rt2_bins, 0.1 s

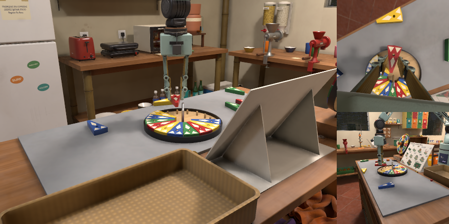R 886 -78 112, 0 0 -100, -54 -84 0, 39. Base. Camera 6 592 431, 76 -55 -34, -59 -81 -1

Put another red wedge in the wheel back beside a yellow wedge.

0 125 136 128 128 128 155 214 128 128 128
